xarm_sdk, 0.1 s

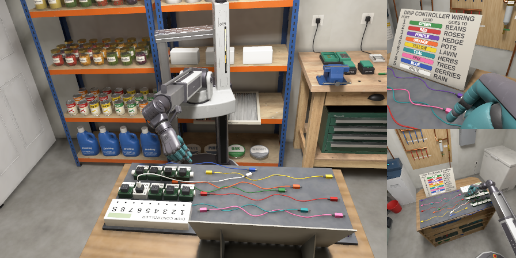R 775 -95 167, 6 58 -81, 100 -8 1, 6, tips 15 30 122, 15 66 123, 6 36 87, -9 32 78, -18 32 70. Base. Camera 1762 -113 925, -84 4 -54, 9 99 -7
arm.set_servo_cartesian([774.8, -95.1, 166.5, 179.2, -35.9, 85.9])
arm.set_gripper_position(58)
arm.move_thumb(15.0, 29.8, 121.8)
arm.move_index(15.2, 66.0, 122.6)
arm.move_middle(6.0, 36.2, 86.9)
arm.move_ring(-8.6, 31.6, 78.2)
arm.move_little(-18.2, 32.3, 70.0)
base.move(0.0, 0.0, 0.0)

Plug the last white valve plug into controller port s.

arm.set_servo_cartesian([773.7, -38.6, 162.8, 179.2, -35.8, 90.4])
arm.move_thumb(14.8, 29.6, 121.8)
arm.move_index(14.6, 66.2, 122.6)
arm.move_middle(5.8, 36.8, 87.2)
arm.move_ring(-8.7, 31.5, 77.8)
arm.move_little(-18.0, 32.8, 70.7)
base.move(-0.1, -0.1, 0.0)
